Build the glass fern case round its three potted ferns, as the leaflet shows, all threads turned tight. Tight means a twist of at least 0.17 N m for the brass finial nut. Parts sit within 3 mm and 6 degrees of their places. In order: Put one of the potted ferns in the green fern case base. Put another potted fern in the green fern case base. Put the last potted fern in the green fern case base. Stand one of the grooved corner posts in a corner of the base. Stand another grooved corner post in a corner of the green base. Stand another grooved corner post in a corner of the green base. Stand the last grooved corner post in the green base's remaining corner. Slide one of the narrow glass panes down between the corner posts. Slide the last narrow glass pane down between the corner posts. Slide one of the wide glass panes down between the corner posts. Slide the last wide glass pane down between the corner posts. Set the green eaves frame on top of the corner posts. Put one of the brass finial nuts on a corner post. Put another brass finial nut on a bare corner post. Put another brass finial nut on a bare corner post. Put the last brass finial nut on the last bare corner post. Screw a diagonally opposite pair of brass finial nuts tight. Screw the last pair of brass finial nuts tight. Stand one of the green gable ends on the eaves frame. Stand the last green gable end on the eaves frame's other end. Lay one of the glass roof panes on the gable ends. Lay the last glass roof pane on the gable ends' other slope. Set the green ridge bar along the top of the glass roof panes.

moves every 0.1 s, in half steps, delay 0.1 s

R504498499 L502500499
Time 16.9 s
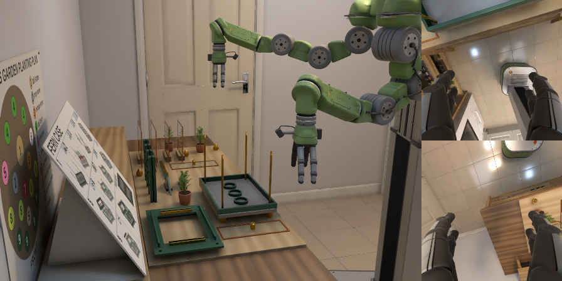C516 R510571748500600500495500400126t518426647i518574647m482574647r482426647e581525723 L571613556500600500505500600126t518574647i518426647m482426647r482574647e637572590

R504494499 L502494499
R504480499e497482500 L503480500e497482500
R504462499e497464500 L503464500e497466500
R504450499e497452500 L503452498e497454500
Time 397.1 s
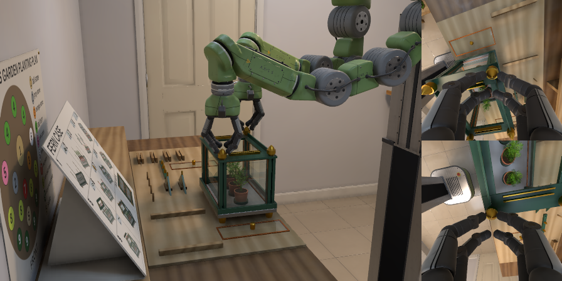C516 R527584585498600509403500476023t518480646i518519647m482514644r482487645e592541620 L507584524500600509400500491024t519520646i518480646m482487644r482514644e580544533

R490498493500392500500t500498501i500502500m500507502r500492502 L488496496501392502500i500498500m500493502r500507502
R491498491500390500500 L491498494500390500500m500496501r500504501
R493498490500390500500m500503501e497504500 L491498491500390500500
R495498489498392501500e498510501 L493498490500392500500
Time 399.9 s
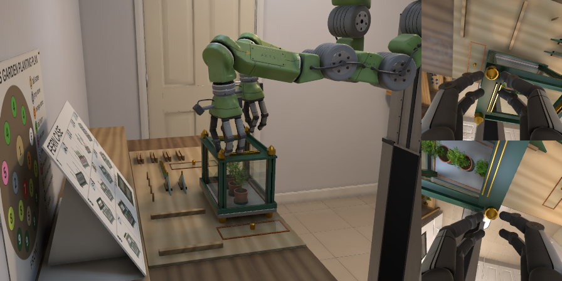C516 R532584584507600505443500582027t518478647i518521647m482521647r482479646e592537621 L511584522508600504456500590027t519522647i518478646m482479647r482521646e582527534

hold
R503500500
Rt501504500i500497500m500497500r500502500 Lt500497500i500502501m500504500r500499501
R503500500t501506500i500492500m500492500r500508500 Lt500491500i500508501m500506500r500493501
Rt500506500i500493500m500495500r500510500 L506500501501500502500t500495500i500510500m500506500r500490500
Rt500506500i500495500m500495500r500505500 Lt500495500i500506500m500506500r500494500
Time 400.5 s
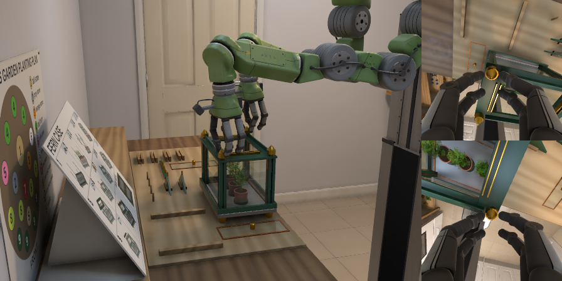C516 R532584584507600505443500582019t519483647i518517647m482517647r482483647e592537621 L511584522508600504457500590019t519516647i518482647m482483647r482517647e583528534

R503500500501502502500t500502499i500498499r500502500 L504502499500502500500t500498499i500503498m500502499r500498499
R503502500501508502500t500507497i500490496m500491497r500507497 L503502500499506498500t500492497i500510496m500508497r500493497
R503502500500514500500i500489496 L504502499499514498500m500507497
R503500498500526500500t500508497i500489496m500493497r500507497 L503502498500528500500i500510497m500506498r500494498
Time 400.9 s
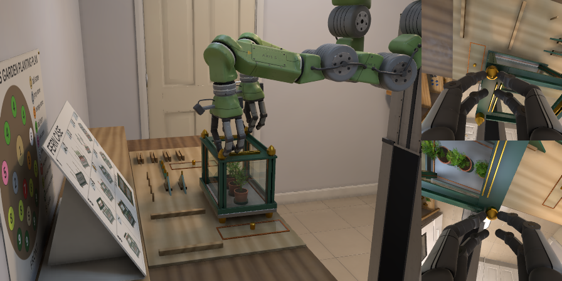C516 R532584583507600505446499584016t518484647i518516647m482510645r482490645e592537621 L511584521507600504460500591015t519515646i518485647m482489645r482510645e582528534

R505500497500542500500i500490497r500503499 L504502495500542500500
R505504494499566498500 L504504492500564500500t500494498i500509497m500502499r500498499
R505504489499586498500t500507498i500490497m500497499r500503499e494512499 L503504490500586500500t500493498i500510497m500503499r500497499e493524500
R502504486500602500500t500508497i500489496m500495498r500504498 L501504487499604498500t500492497i500511496m500504498r500496498
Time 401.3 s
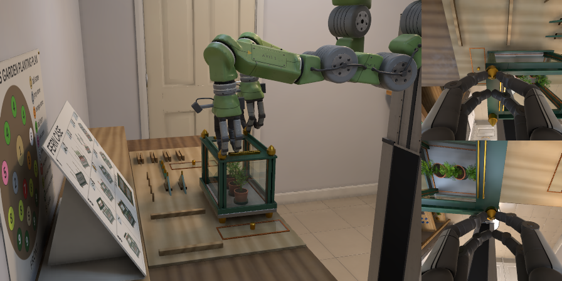C516 R533584582508600501482500598011t518486646i518513646m482507644r482493644e592540621 L511584520507600500497500600012t519514646i518486646m482493644r482507644e582531534

R500504486500614500500t500509497i500488496m500494498r500506498e494520499 L498504487499614498500t500491497i500513496m500506498r500494498e493512500
R495504486499618498500t500510496i500486495m500493497r500507497 L494504487499618498500t500490496i500515494m500507497r500493497
R494504487499620498500t500511496m500492497r500508497 L490504490500620500500i500516494m500508497r500492497
R490504490499620498500t500512496i500484494m500491496r500509496e501506502 L488504494500620500500t500489496i500518493m500509496r500491496
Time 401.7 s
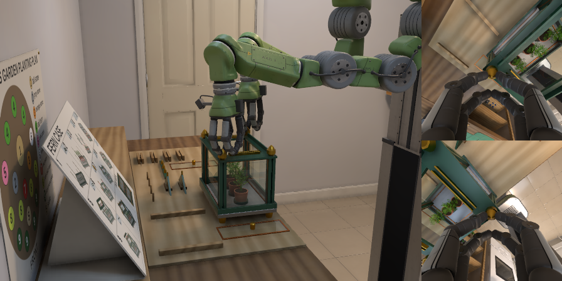C516 R532584578506600495561500579011t518486646i518513646m482506644r482494644e591545620 L510584516505600494572501569011t519513646i518486646m482493644r482506644e582535534

R488504494500620500500t500513495i500482493m500490495r500510495 L486504498499620498500t500488495i500519492m500510495r500490495
R488504496498620501500t500514494i500481491m500488494r500512494 L487504502499620498500t500487494i500520491m500512494r500489494
R487504499498620501500t500515494i500479491m500487494r500513494e496526498 L486504505499620498500t500486494i500522490m500513494r500487494
R486504505497620500500t500516493i500478490m500486493r500514493 L487504509498620501500t500485494i500523489m500514493r500486493
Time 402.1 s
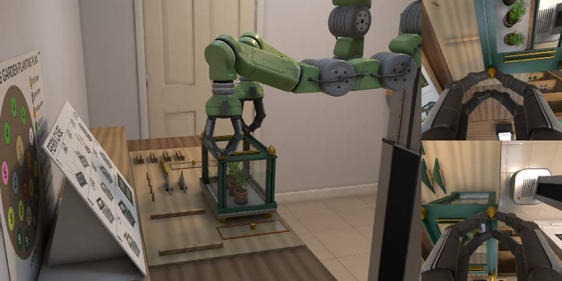C516 R529584577499600492600501502010t518487647i518513646m482506644r482494644e591547620 L506584515498600492599501487010t519513646i518486646m482494644r482505643e581540534

R487504506497616500500t500517492i500477489m500485492r500515492 L489504513498620501500t500484493i500524488m500515492r500485492
R491504509500598500500i500476488m500484491r500516491e498510497 L492504516499618498500i500526488m500516492r500484492
R496504508500572500500t500518492 L496504518499618498500t500483492i500526487m500517491r500483491
R499504506500540500500t500517492m500484492r500515492 L499504520500620500500r500484491
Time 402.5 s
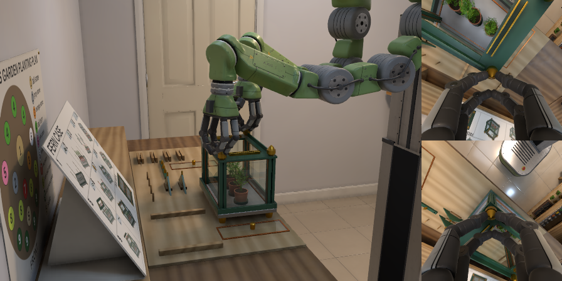C516 R526584578494600494577500436010t518487646i518513646m482505644r482495643e590550620 L503584517493600495562501422010t518512646i518487646m482494644r482505644e581543534

Rm500485492 L502504520498620501500t500484493i500525488m500516492r500485492
Ri500477489 L505504521498620501500i500524488m500515492
L509504520498616501500t501485493r500486492
L510504515500598500500i500523489m500514493r500486493
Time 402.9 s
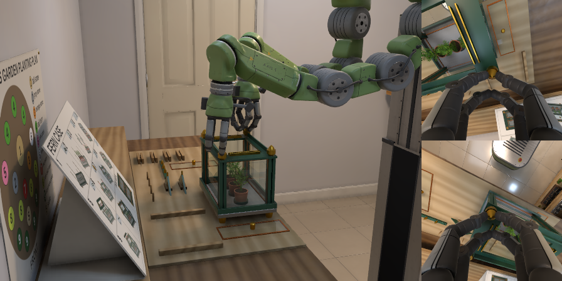C516 R525584578494600495565500424010t518487646i518513646m482505643r482495643e590550620 L503584521491600502479500402010t518513646i518487646m482494644r482505644e581545533

L511504512500574500500r500487493
L509504506500540500500
L507504503500514500500
hold
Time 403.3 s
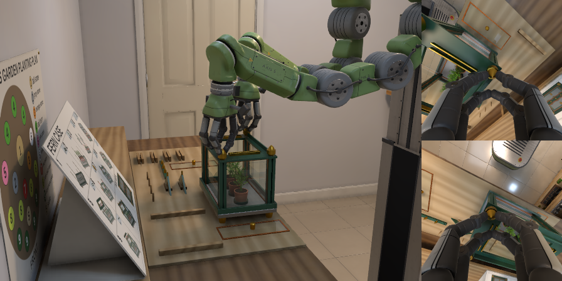C516 R525584578494600495565500424010t518487646i518513646m482505643r482495643e590550620 L504584523493600507431500428010t519513646i518487647m482494644r482505644e580545533

hold
R504502502t500512495i500482492m500489495r500511495 L506502501t500488495i500517492m500510495r500490495
R504500502t500504499i500494498m500496499r500504499 L506500501t500496499i500506498m500504499r500496499
R506500501498494501500t500499500i500501500m500501500r500499500 L506498501501498502500t500501500i500499500m500499500r500501500
R506500501500486503500t500499500 L506498501503496505500t500501500m500499500r500501500
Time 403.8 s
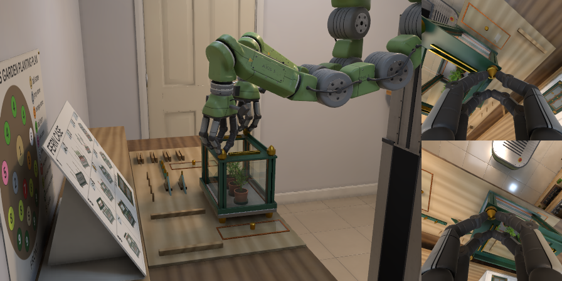C516 R525583578494600495565500424011t518486647i518513646m482506644r482494644e590550620 L504583523493600507430500428011t519514647i518487647m482493644r482506644e581545533

R509500499498468504500t500498499i500503500m500501499r500499499 L507498500509492509500t500502500i500497500m500498500r500502500
R510500497495450503500t500498500i500503500m500502500r500498500 L506496498513488515500t500502500i500497500m500498500r500502500
R510498497492434503500t500495500i500507501m500507501r500493501 L505498497516486518500t500505499i500494500m500493500r500508500
R512498496491422504500t500491500i500509500m500513502r500487502 L505498497516484518500t500509499i500492500m500488501r500513501
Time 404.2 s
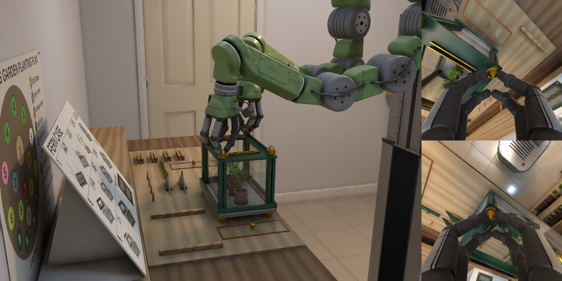C516 R527583577494599490584500446016t518483646i518516646m482508644r482492644e592550622 L504583523484598513435500424017t519517647i518484647m482491644r482508644e585550531

R512498499491416504500i500506500m500512502r500488502 L504506499511490512500t500509500i500493500m500488502r500513502
R513498501491414501500t500497500m500509501r500491501 L503510500t500503500
R511498505490416500500i500501500m500505501r500495501 L501510502m500495501r500505501
R512496506489416498500 L501508502
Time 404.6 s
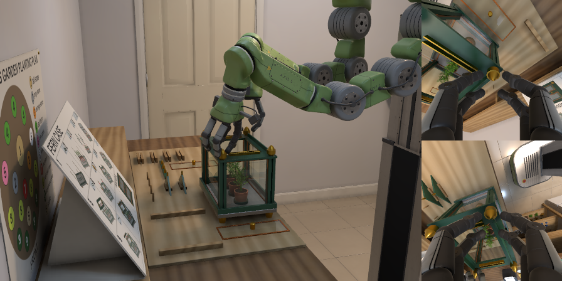C516 R529583577501598482600500506031t518476647i518523646m482521646r482479646e592547624 L504585522476595518440500420032t519525646i518477647m482479646r482521646e588553530

R510496507490414497500
R509498509492416496500 Li500498501
R509500509491424494500r500499500 Li500497501
R507500507494436495500
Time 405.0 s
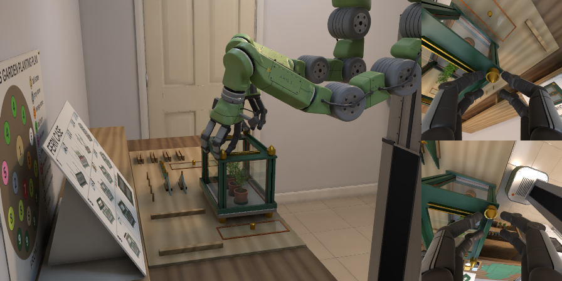C516 R531583578515597480581499558030t518476647i518523646m482523647r482477646e589541624 L504585522477596518440500420030t519524646i518479646m482477646r482523646e588554530

R505504504496462498500 Li500496501
R502510503
R502512503500498500500e494514499
R504508502e495514496 Li500496501e497500500
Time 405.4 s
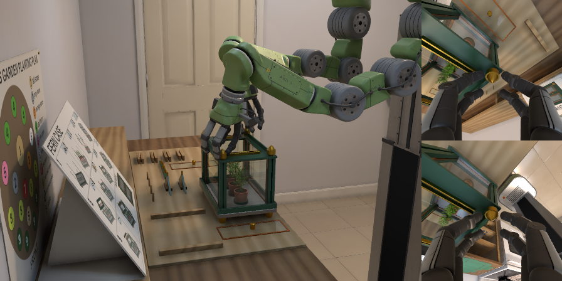C516 R532584579523596482560500580031t518476647i518523646m482523647r482476646e586537623 L504585522477596518440500420030t519524646i518478646m482477646r482523646e588554530

Li500495501
hold
hold
Rt500503500i500498500m500497500r500502500 Lt500498500i500499501m500502500r500498500
Rt500508500i500492500m500492500r500508500 Lt500493501i500507501m500507501r500493501
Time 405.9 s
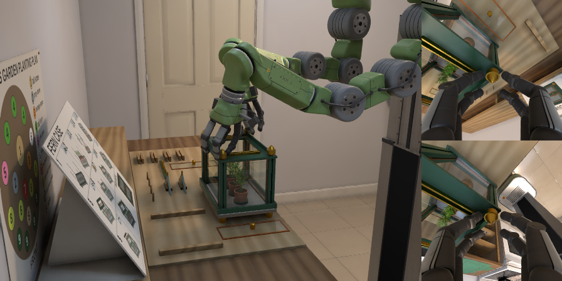C516 R532586579523596483560500580030t518477647i518523646m482523647r482476646e586539623 L504585522477596518440500420030t519524646i518478646m482477646r482523646e588554530

Rt500504500i500497500m500498500r500503500 Lt500489500i500509500m500511500r500489500
Rt500509497i500487496m500487496r500513496 Lt500497499i500505499m500505499r500496499
Rt500519491i500474487m500474487r500526487 Lt500488494i500518492m500517492r500483492
Rt500529484i500461476m500462476r500538477 Lt500476488i500533481m500530482r500470482
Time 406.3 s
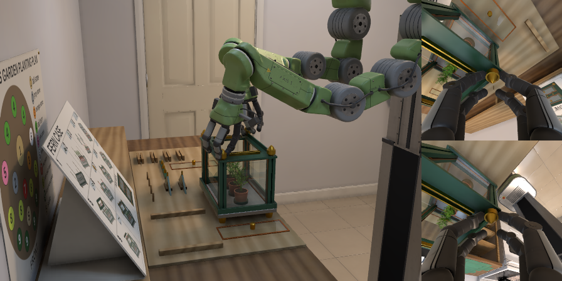C516 R532586579524596483560500580018t518483646i518517646m482507642r482492642e586539623 L504586522477596518440500420019t519519646i518484646m482488644r482512644e588554530

R502498503500502500500t500529484i500460475m500470480 Lt500470483i500541473m500535476r500465476
R501496502500516500500t500530484i500459475m500472482r500528483 L502496503500510500500i500540474m500527482r500473482
R500496500500530500500 L502498503498522501500t499469484i500541474m500528482r500472482
R499496498501536502500 L503496505498528501500t499470484i500541473
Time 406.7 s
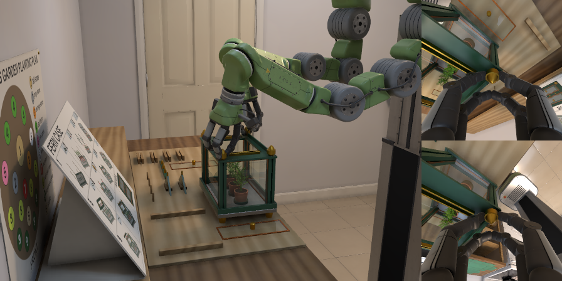C516 R532586578522596480569499573016t518484645i518516645m482505641r482495641e587541624 L504586522478596520434500425016t519517645i518484646m482495641r482505641e588553529

R499496498500536503500m500472481r500528481 L503496505500530500500i500542473
R498496501498536501500 L503496505500530500500
R498496501500536500500 L503496505500528500500
R497496500500536500500 L503496505500528500500
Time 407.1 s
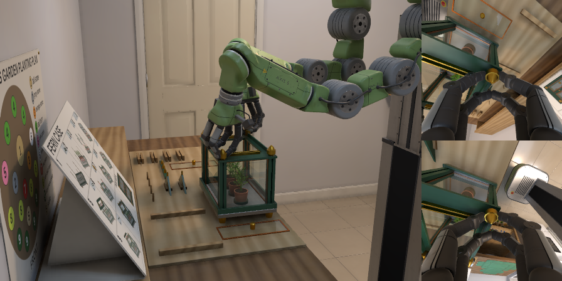C516 R531586578516596476584500554016t518484645i518516645m482505641r482495641e589545625 L504586523482596523421500439016t519517645i518484646m482495641r482505641e586552529

R498498501500536500500 L506496505498530501500
R498496501500536500500 L506498505500530503500
R498496501500536500500 L503498505501530502500
R498496501500536500500 L505496504500530500500
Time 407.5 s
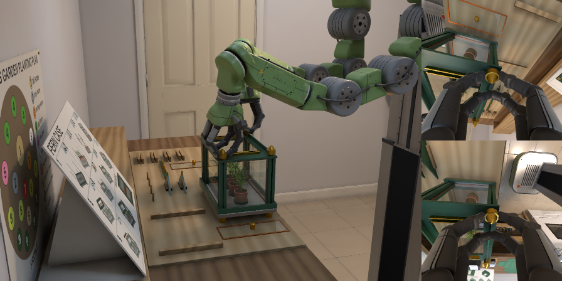C516 R530586577508596472597500526016t518484645i518516645m482505641r482495641e591551626 L505586523488595527409500459016t519516645i518484646m482495641r482505641e584549527

R498498501500536500500 L506498505500530500500
R500496503501536502500 L506498505500530500500
R500496503501536502500 L505498504498530501500
R498496504500536500500 L506498505498530501500
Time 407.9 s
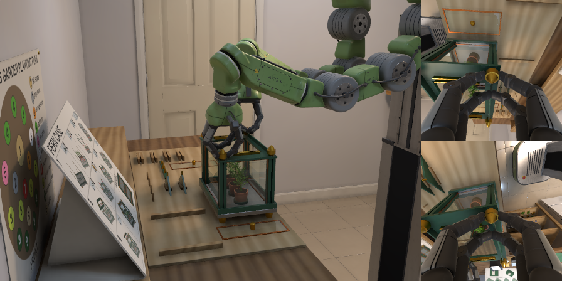C516 R528586577500596471600500499016t518484646i518516645m482505641r482495641e593555626 L506586523494596529402500480017t520516645i518483646m482495641r482505641e582546527

R498496504500536500500 L506498505500530500500t499472485i500543472m500528481
R498496504500536500500 L505498504500530500500
R498496504500536500500 L507498503500532500500
R498496504500536500500 L507498503498532501500
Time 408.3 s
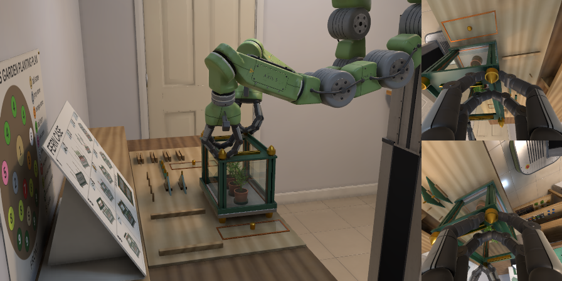C516 R527586577492596472596500472016t518484646i518516646m482505641r482495641e595558627 L507586524500595530400500501017t521516645i518483646m482495641r482505641e579543526

R499496506501536502500 L507498503498530501500
R499496506501536502500 L507498503500530500500
R501496504500532500500i500459473 L507498503500530500500t497472486i501544471
R501496504500520500500 L506498501500520503500
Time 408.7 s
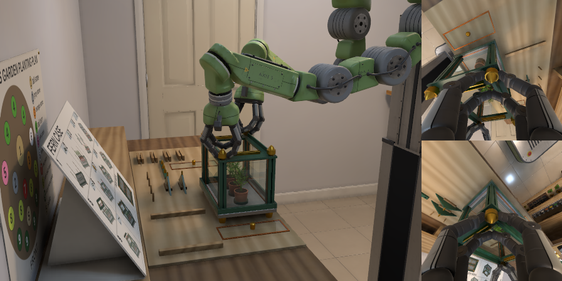C516 R526586577484596475585500448016t518484646i518516646m482505641r482495641e597561626 L508586524507596529402500521017t521516645i518483647m482495641r482505641e577540526

Li501544471
L504498502500504500500i501544470
Li502544470
Li502544469
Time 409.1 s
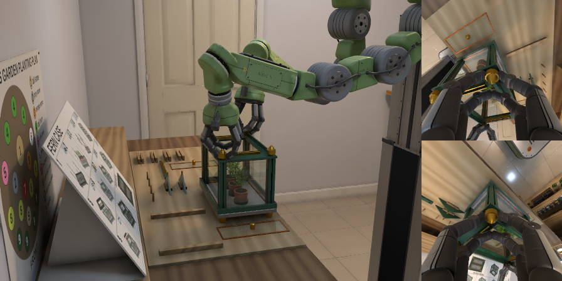C516 R526586577484596476584500445016t518484646i518516645m482505641r482495641e597561626 L508586522507596528403500524016t519516645i518484646m482495641r482505641e577539526

Li502543471
Rt500523489i500467482m500478487r500522487 Lt500479490i501534481m500522487r500478487
Rt500508497i500488496m500492496r500508496 Lt500492497i501513495m500508496r500492496
Rt500499500i500500501m500501500r500500501 Lt500501500i500500501m500499500r500501500
Rt500499500i500501500r500499500 L505498511i500499500
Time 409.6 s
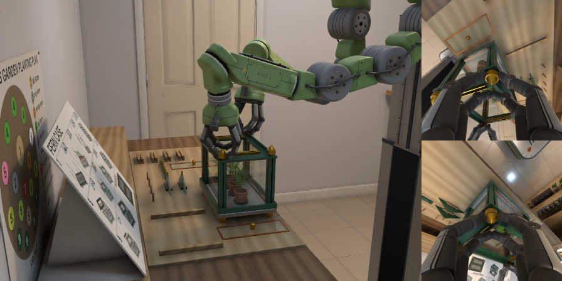C516 R526586577484596476584500445019t518482646i518517646m482506642r482494642e597561626 L508586523507596528403500525019t519517646i518483646m482494642r482506642e577539526

Rt500499500i500501500m500501500r500499500 Lt500501500i500499500m500499500r500501500
Rt500499499i500502499m500501499r500498499 Lt500501500i500499499m500499500r500501500
Rt500496500i500504500m500506501r500493501 Lt500504500i500497499m500493501r500507501
Rt500495500i500505500m500511503r500489503 Lt500506500i500496500m500489503r500511503
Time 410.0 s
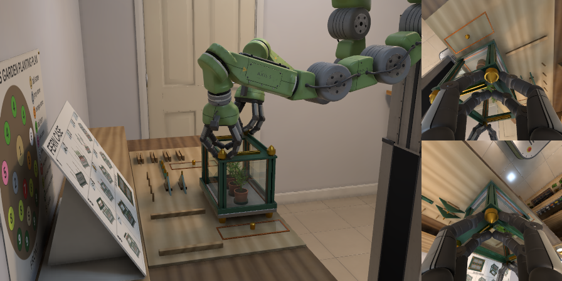C516 R526585578484596476584500445024t518480646i518520646m482509642r482491642e597561626 L508586524507596528403500525025t519520646i518479646m482491642r482509642e577539526

Rt500497501m500512504r500488504 Lt500504500i500496500m500488503r500512503
Ri500502500m500510503r500491503 Lt500501501m500491503r500509503
Rr500494501 Lm500494502r500506502
Rr500496501
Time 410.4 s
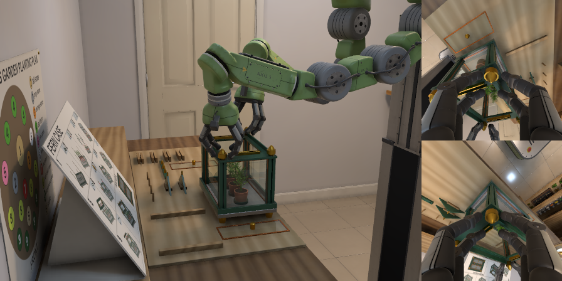C516 R526585578484596476584500445031t518476647i518524646m482521646r482479646e597561626 L508586524507596529403500525032t519524647i518476646m482479646r482520645e577539526

Rm500502501 Li500500501m500498501r500504502
R503500500500498500500 L504498502500498500500r500505501
R503500500500494500500 L503498500500494500500i500501500m500499500r500505501
R503498500500482500500 L501500502500482500500r500505501
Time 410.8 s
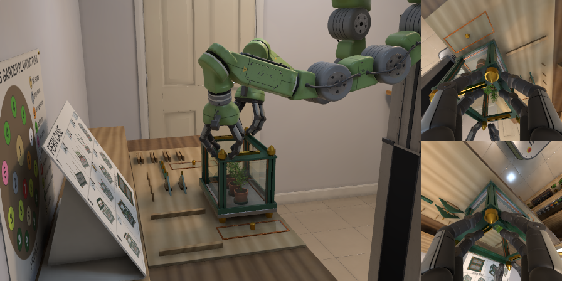C516 R527586578484596476584500446031t518476647i518524646m482523647r482477647e597561626 L508586524507596529403500524032t519523647i518476647m482477647r482522646e577539526

R504498499500464500500 L500498503500466500500r500501501
R509498499500432500500 L497498502500436500500r500499500
R514498500500402500500 L493498500500410500500
R516500501500388500500m500502500 L496498501500412500500
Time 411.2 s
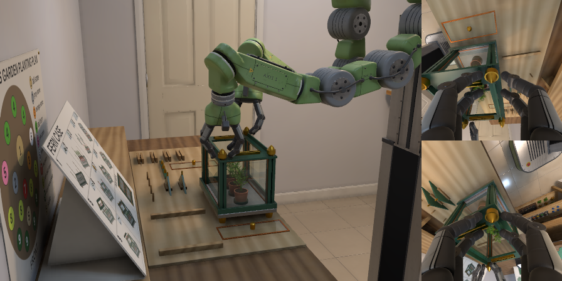C516 R528586577498596471600500492031t518476647i518524646m482523647r482477647e594556626 L506586524494596529402500478031t519523647i518477646m482477647r482524647e582545527

R512498504500388500500m500501500 L497498500500432500500
R511498505500406500500 L498498501500462500500
R509498506500430500500
R507498503500460500500
